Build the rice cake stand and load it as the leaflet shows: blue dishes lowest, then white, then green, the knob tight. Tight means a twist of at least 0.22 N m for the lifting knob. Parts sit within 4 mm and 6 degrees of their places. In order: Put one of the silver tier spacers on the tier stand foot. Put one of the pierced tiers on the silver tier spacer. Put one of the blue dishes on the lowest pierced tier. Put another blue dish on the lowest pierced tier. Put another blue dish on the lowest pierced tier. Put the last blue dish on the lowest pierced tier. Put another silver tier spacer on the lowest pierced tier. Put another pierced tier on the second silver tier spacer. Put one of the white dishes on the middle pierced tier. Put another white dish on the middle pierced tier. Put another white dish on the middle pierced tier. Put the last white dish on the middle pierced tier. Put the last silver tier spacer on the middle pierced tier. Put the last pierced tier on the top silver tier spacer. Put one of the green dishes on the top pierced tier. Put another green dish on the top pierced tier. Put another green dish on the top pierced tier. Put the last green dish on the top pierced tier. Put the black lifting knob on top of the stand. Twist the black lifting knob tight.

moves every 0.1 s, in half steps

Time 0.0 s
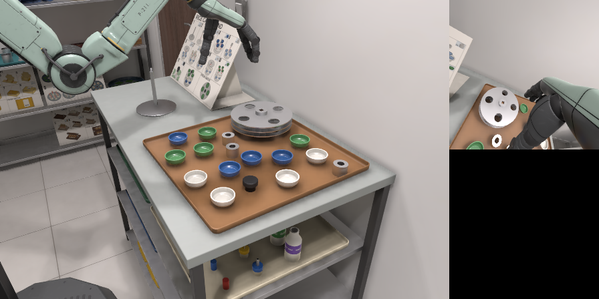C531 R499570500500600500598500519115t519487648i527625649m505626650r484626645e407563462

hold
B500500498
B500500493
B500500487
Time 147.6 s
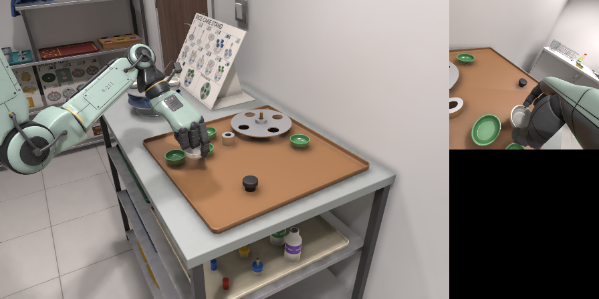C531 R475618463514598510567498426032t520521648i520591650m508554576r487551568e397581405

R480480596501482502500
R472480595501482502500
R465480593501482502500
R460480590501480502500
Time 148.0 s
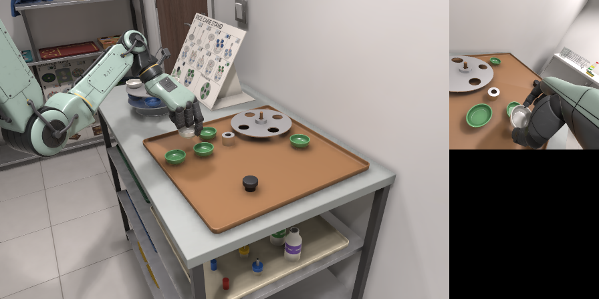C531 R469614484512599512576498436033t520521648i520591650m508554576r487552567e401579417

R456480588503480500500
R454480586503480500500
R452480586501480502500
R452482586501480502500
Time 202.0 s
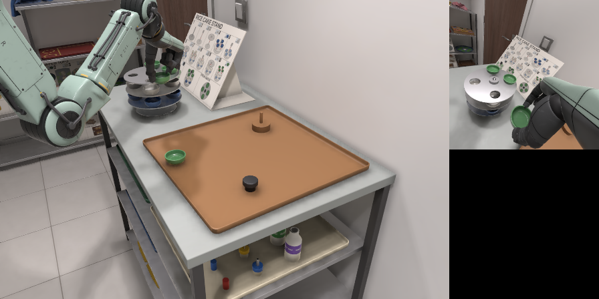C531 R447587523479597515557500582032t520521648i519591650m508554576r487551568e407577424

R438500582
R438500582
R438500582
R438500582
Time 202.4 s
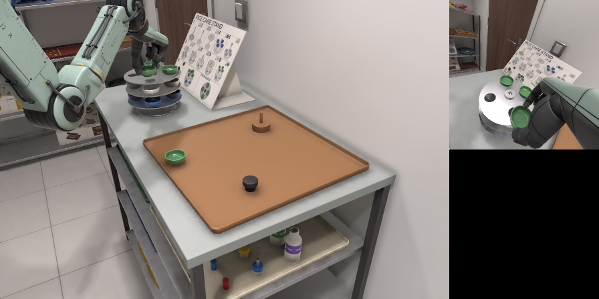C531 R433588542479597514557500582032t520521648i519591650m508554576r487551568e405573434

R439500581
R444504577
R452510568
R461514553
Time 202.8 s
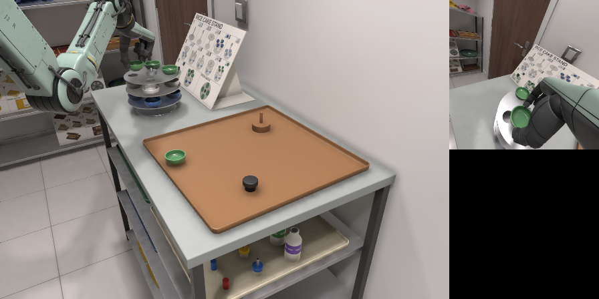C531 R420589559479597514556500583032t520521648i519591650m508554576r487551568e402568446

R475516533
R491516515
R498510504
hold
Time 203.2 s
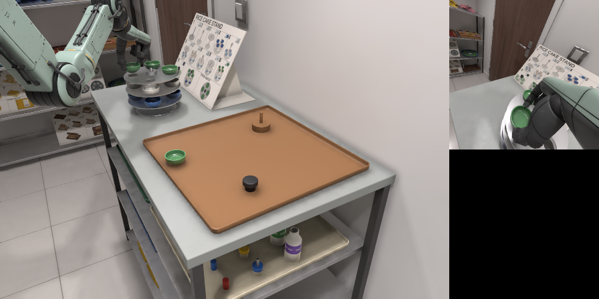C531 R416592564479597515557500582032t520521648i519591650m508554576r487551568e400567448

hold
hold
hold
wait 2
R499508498
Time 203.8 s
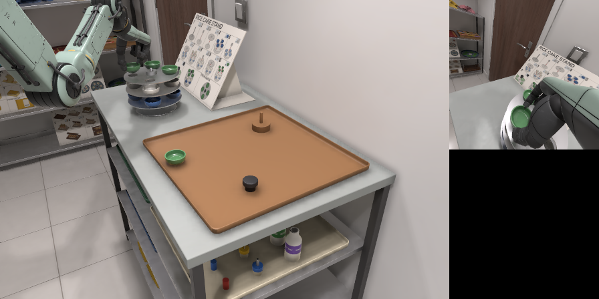C531 R417592563479597515557499582032t520521648i519591650m508554576r487551568e400567448

R499518498
R499518498
R500512500
R500506500
